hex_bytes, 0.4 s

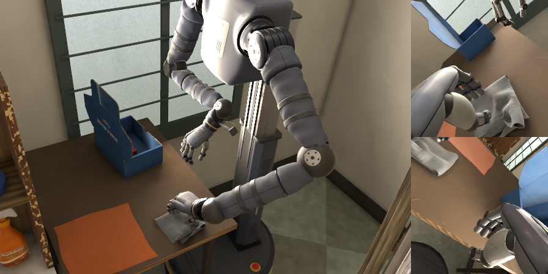R 32 1027 1191, -4 100 2, -85 -2 -52, 26, tips 15 26 125, 21 67 126, 4 67 125, -12 68 122, -27 70 109. L 3 1026 914, -17 97 19, 57 25 -78, 30, tips 15 -24 124, 21 -69 125, 4 -69 125, -12 -70 122, -28 -72 109. Base. Camera 1086, 4 61 79, 100 -7 0

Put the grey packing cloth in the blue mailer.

800800800800800800BB780080080080080080080080080080080080080080080082F5DC8E54EE80B852AFD800800800800800800800800800800800800800800800800800800
